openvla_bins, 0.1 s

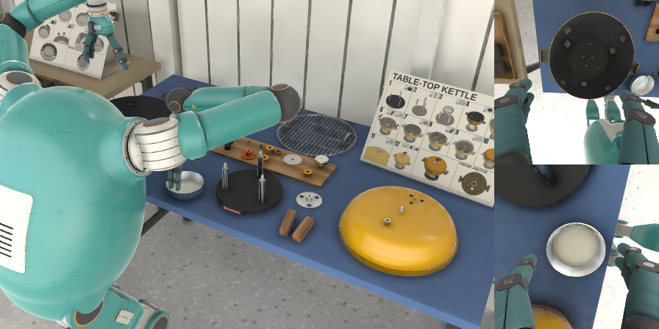R -180 22 1582, 1 83 56, -40 52 -76, 122, tips 0 -71 146, 12 69 147, -12 68 147. L -437 -324 1658, 1 82 57, 86 28 -42, 126, tips 0 75 145, 12 -74 147, -12 -74 147. Base. Camera 987, -1 -82 -57

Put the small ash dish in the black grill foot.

128 129 128 128 128 128 255 128 128 128 128 129 128 128 128 128 128 128 128 128 128 128 255 128 128 128 128 128 128 128 128 128 128 128 128
